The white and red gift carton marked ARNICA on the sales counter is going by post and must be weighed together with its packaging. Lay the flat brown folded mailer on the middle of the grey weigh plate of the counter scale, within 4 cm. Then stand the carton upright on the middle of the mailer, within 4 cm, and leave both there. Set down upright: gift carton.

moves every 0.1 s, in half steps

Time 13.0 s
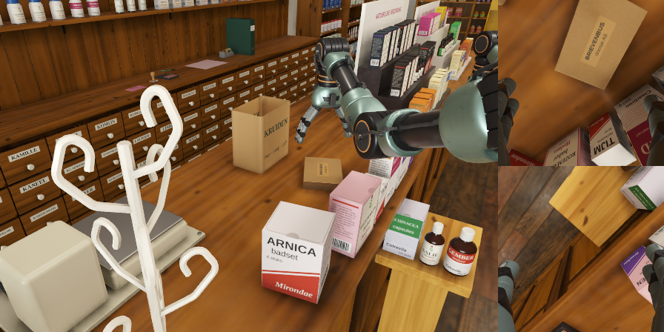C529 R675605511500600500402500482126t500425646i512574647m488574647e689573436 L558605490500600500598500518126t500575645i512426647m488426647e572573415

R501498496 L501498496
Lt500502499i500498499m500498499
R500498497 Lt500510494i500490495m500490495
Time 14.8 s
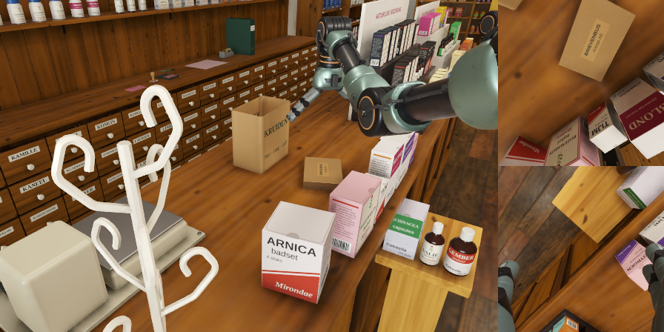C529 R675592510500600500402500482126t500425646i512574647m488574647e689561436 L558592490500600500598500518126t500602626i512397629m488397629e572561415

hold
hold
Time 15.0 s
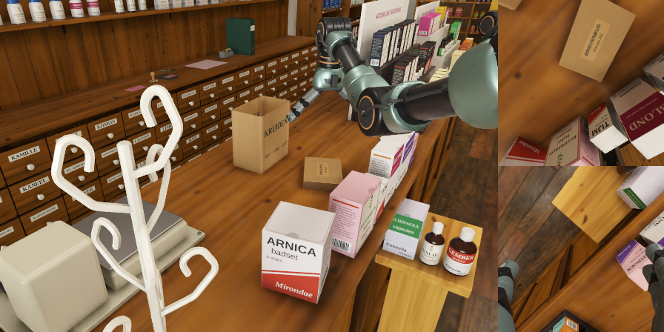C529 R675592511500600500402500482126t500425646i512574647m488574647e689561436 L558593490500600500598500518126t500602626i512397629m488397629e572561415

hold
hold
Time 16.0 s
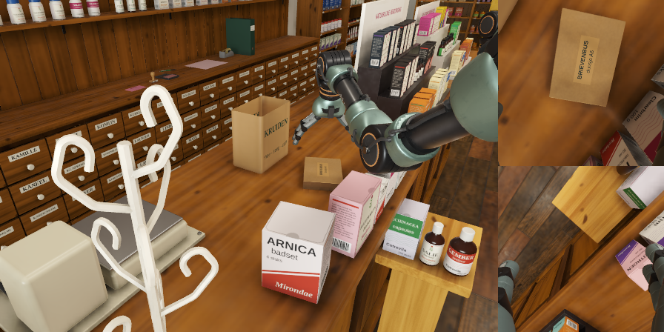C529 R675592511500600500402500482126t500425646i512574647m488574647e689561436 L560610493503598520600498496126t500586639i512413639m488413639e572576405

L507550499521518501500t500496502i500504502m500504502
L507542496518514501500t500490504i500509504m500509504
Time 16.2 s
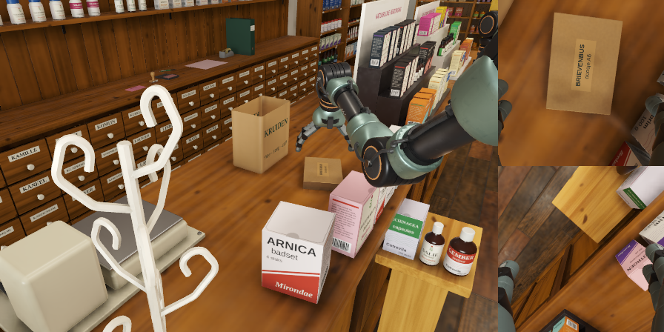C529 R675592510500600500402500482126t500425646i512574647m488574647e689561436 L561616493504596528599499488126t500576643i512421642m488421642e573581401

L506530497513510501500t500509496i500495498m500495498
L503516497508508500500
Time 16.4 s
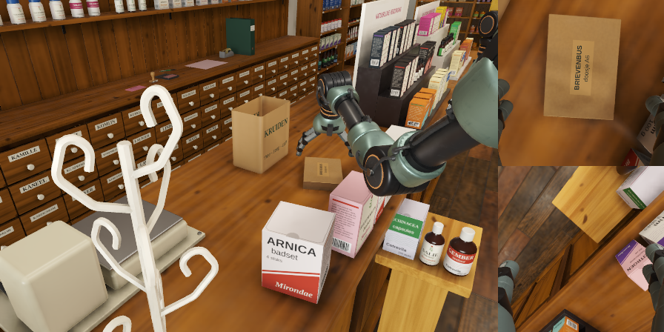C529 R675592510500600500402500482126t500425646i512574647m488574647e689561436 L562620493505594533599500484126t500579642i512420642m488420642e573584397

L503506497t500509496
hold
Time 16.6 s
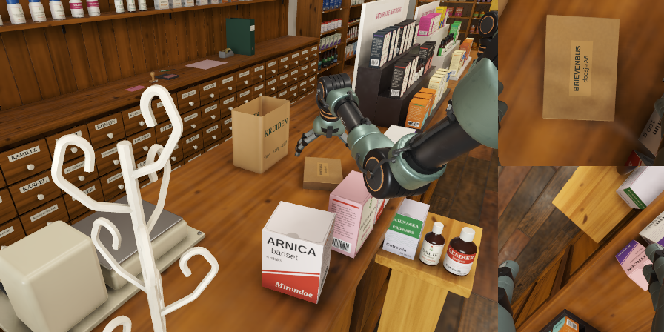C529 R675592511500600500402500482126t500425646i512574647m488574647e689561436 L562621493506594534598500482126t500584640i512417641m488417641e573584396

hold
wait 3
L501494496
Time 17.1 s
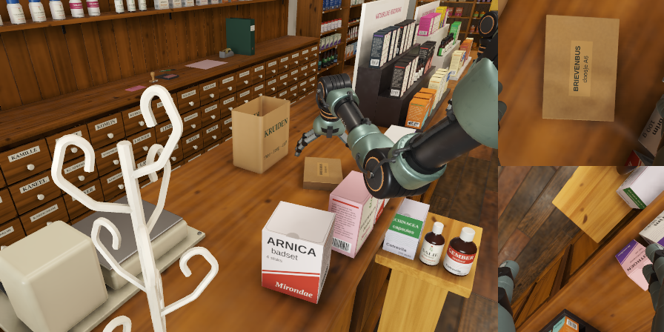C529 R675592511500600500402500482126t500425646i512574647m488574647e689561436 L562621493506594534598500482126t500586639i512416640m488416640e573584396

hold
hold
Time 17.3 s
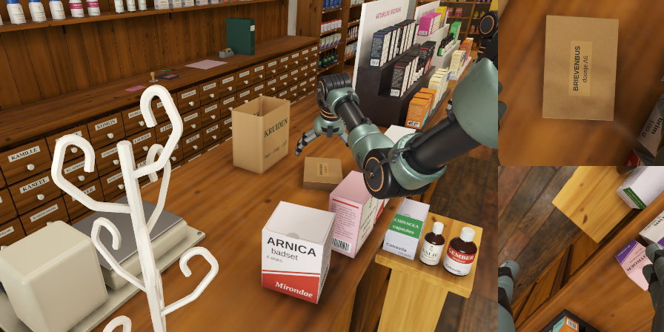C529 R675592511500600500402500482126t500425646i512574647m488574647e689561436 L562621493506594534598500482126t500586639i512416640m488416640e573584396

hold
L501516499
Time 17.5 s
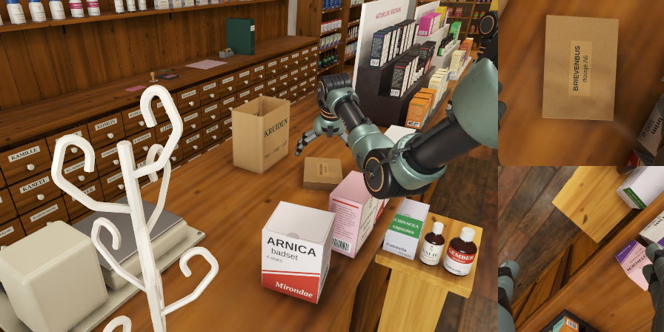C529 R675592511500600500402500482126t500425646i512574647m488574647e689561436 L562621493506594534598500482126t500586639i512416640m488416640e573584396

L501538501
L501560504
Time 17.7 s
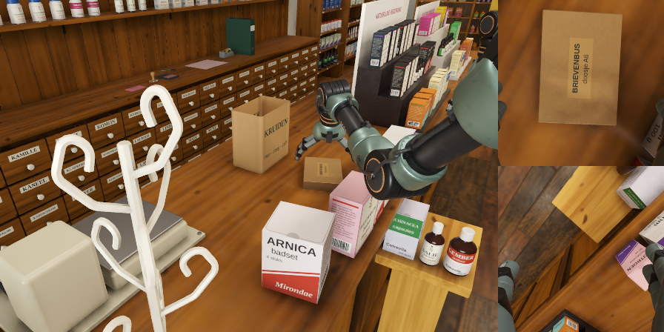C529 R675592510500600500402500482126t500425646i512574647m488574647e689561436 L562627494506594534598500482126t500586639i512416640m488416640e573585396

L501574507t500495503i500503502m500503502
L501566504i500504503m500504503
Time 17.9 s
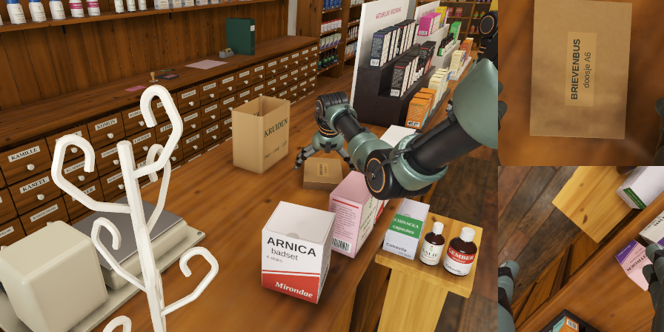C529 R675592510500600500402500482126t500425646i512574647m488574647e689561436 L562633494506594534598500482126t500585640i512416641m488416641e573585396

L501552504t500495503
L501532501500500500500t500497502i500504503m500504503
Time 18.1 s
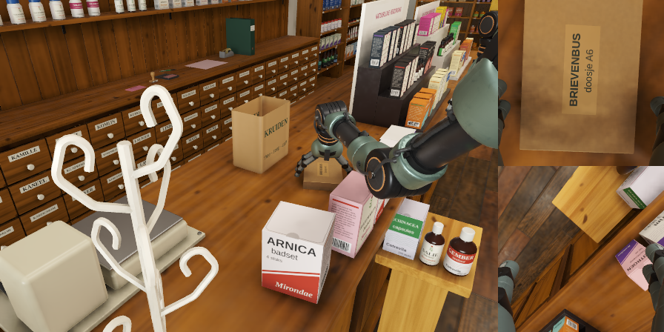C529 R675592511500600500402500482126t500425646i512574647m488574647e689561436 L562641495506594534598500482126t500580642i512419643m488419643e574584397

L501516499t500497502i500505503m500505503
L501504499i500505503m500505503
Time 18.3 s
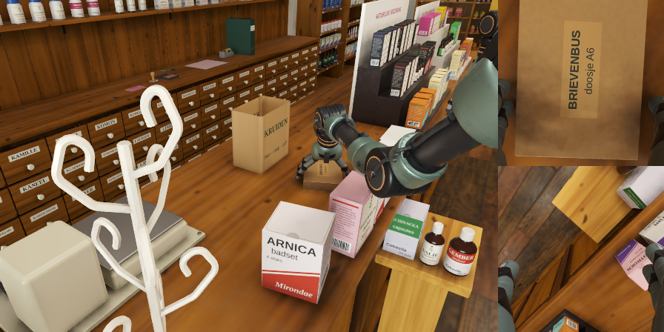C529 R675592511500600500402500482126t500425646i512574647m488574647e689561436 L562642495506594533598500482126t500579643i512422645m488422645e574584397

L500500497t500501500i500502501m500502501
Lt500497501i500504502m500504502
Lt500498501i500505501m500505501
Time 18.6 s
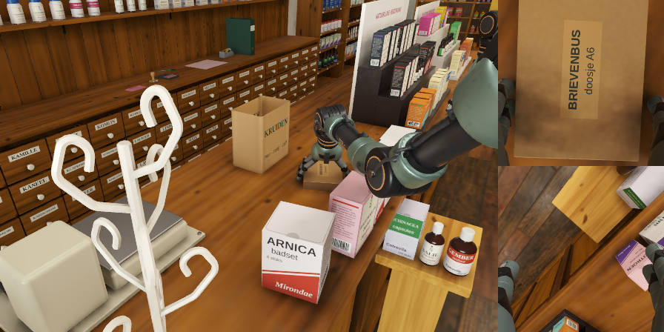C529 R675592510500600500402500482126t500425646i512574647m488574647e689561436 L562642495506594534598500482126t500578644i512425646m488425646e574584397

Lt500490502i500513501m500513501
Lt500488501i500512500m500512500
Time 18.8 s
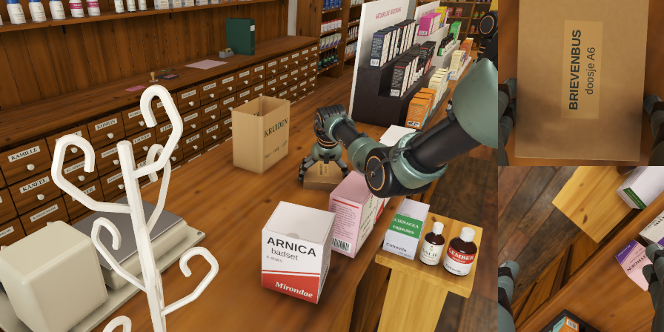C529 R675592511500600500402500482126t500425646i512574647m488574647e689561436 L562642495506594534598500482122t500572645i512433647m488433647e574584397

Lt500489501i500504500m500504500
Lt500497501
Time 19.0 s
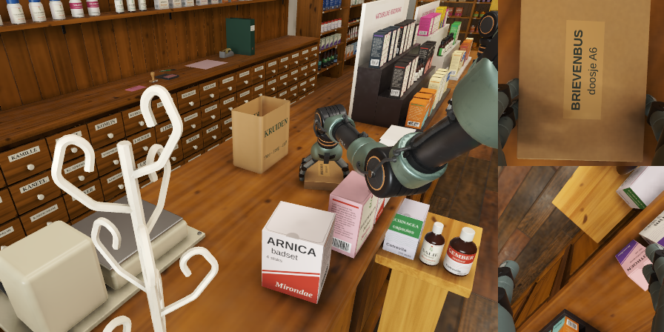C529 R675592511500600500402500482126t500425646i512574647m488574647e689561436 L562642495506594533598500482117t500568645i512434646m488434646e574584397

Lt500499502i500504501m500504501
Lt500497502i500509502m500509502
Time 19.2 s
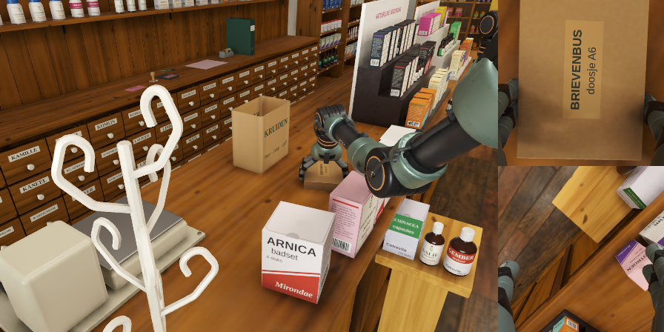C529 R675592511500600500402500482126t500425646i512574647m488574647e689561436 L562642495506594534598500482118t500569646i512434647m488434647e574584397

Lt500493502i500510502m500509502
L500496497i500507502m500507502
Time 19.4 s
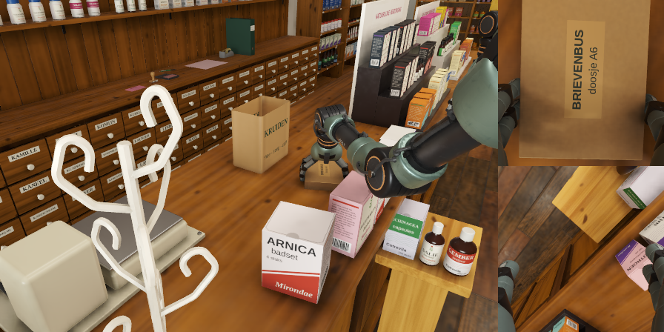C529 R675592511500600500402500482126t500425646i512574647m488574647e689561436 L562642495506594533598500482116t500569646i512436647m488436647e574584397

L501488499t500490502i500508501m500507501
L501476499
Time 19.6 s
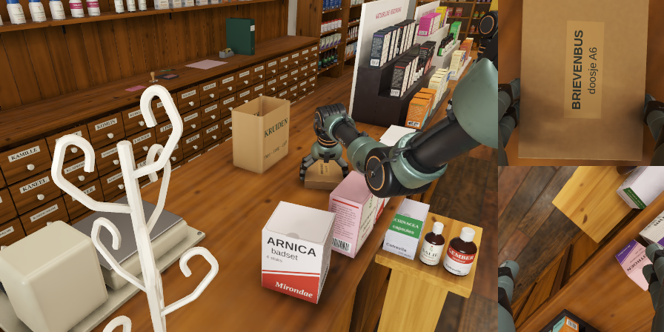C529 R675592511500600500402500482126t500425646i512574647m488574647e689561436 L562641496506594533598500482115t500568646i512436647m488436647e574584397

L501462499m500508501
L501454496t500492502
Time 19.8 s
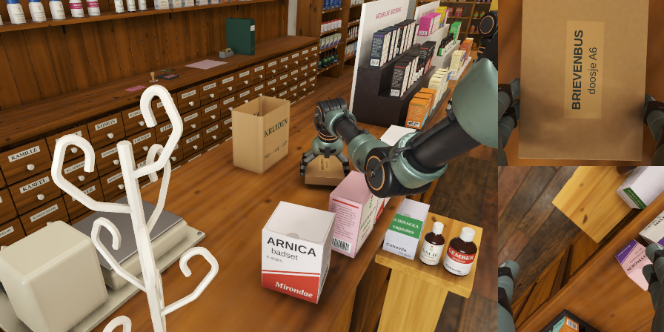C529 R675592511500600500402500482126t500425646i512574647m488574647e689561436 L562637496506594534598500482115t500568646i512436647m488436647e574584397

L501456496
L500466497
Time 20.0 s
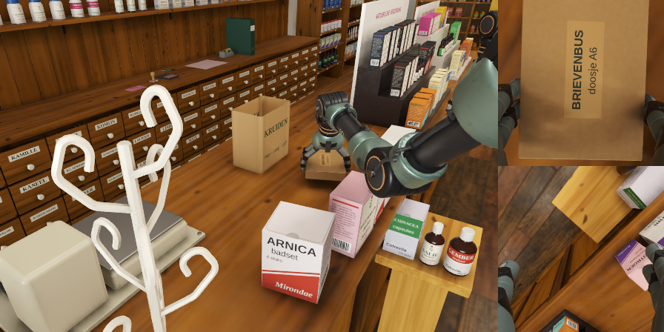C529 R675592511500600500402500482126t500425646i512574647m488574647e689561436 L562632495506594534598500482115t500568646i512436647m488437647e574584397

L499480499
L500492497
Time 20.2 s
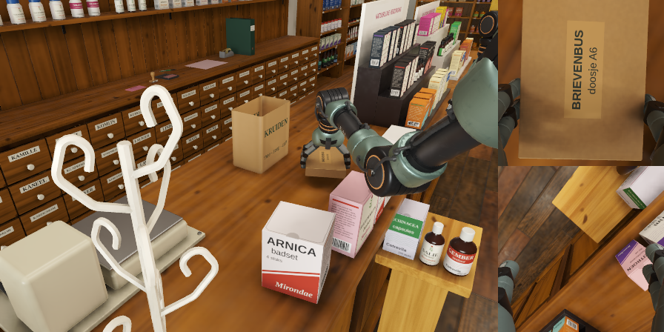C529 R675592510500600500402500482126t500425646i512574647m488574647e689561436 L562631495506594534598500482115t500568646i512436647m488437647e573584397

hold
hold
L489496489500498500500
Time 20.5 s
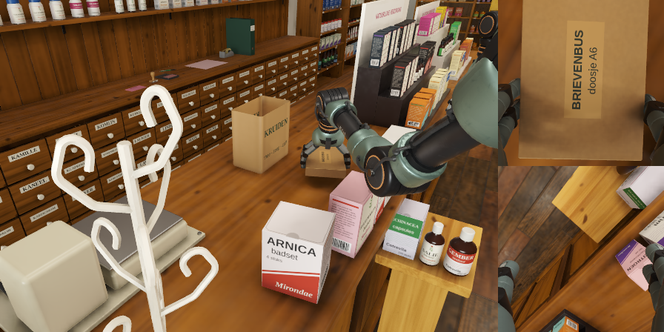C529 R675592511500600500402500482126t500425646i512574647m488574647e689561436 L562631495506594533598500482115t500568646i512436647m488437647e573584397

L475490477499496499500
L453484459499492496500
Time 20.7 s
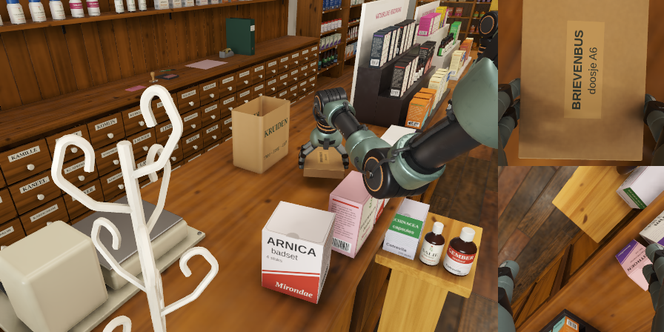C529 R675592511500600500402500482126t500425646i512574647m488574647e689561436 L561631494506594533599500483115t500568646i512436647m488437647e572585396

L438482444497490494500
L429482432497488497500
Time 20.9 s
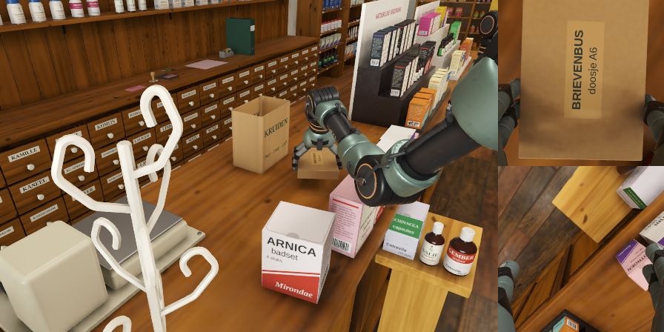C529 R675592511500600500402500482126t500425646i512574647m488574647e689561436 L555629489506594533599498487115t500568646i512436647m488437647e566587391

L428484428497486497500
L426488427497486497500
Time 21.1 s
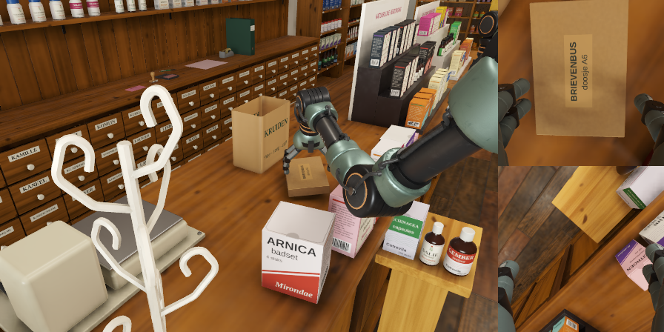C529 R675592510500600500402500482126t500425646i512574647m488574647e689561436 L545627480506595532600496493105t500563647i512442648m488441648e560589385

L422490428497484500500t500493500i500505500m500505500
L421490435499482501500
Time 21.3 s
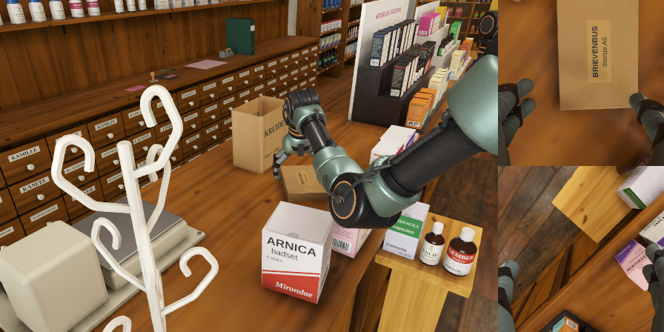C529 R675592510500600500402500482126t500425646i512574647m488574647e689561436 L536626472504595531600496499098t500560648i512444648m488444648e552589378

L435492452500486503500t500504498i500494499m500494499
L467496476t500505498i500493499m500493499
